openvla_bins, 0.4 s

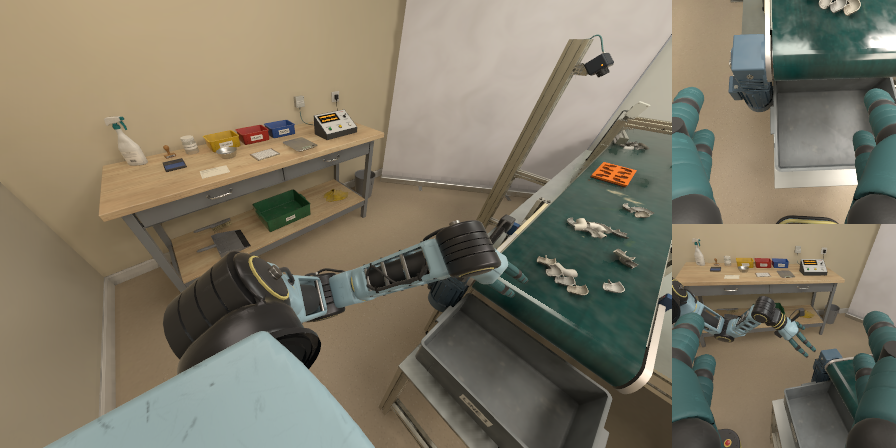R 379 100 -46, -37 -46 80, 92 -32 24, 112, tips 19 -66 131, 19 66 131, -19 66 131, -19 -66 131. L 323 90 490, 61 24 76, 57 53 -63, 112, tips 19 66 131, 19 -66 131, -19 -66 131, -19 66 131. Base. Head 58 40. Camera 580, 0 -77 -64

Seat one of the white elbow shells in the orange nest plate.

128 128 128 128 128 128 255 128 128 128 128 128 128 128 128 128 128 128 128 128 128 128 128 128 128 255 128 128 128 128 128 128 128 128 128 128 128 128 128 159 123 128 128
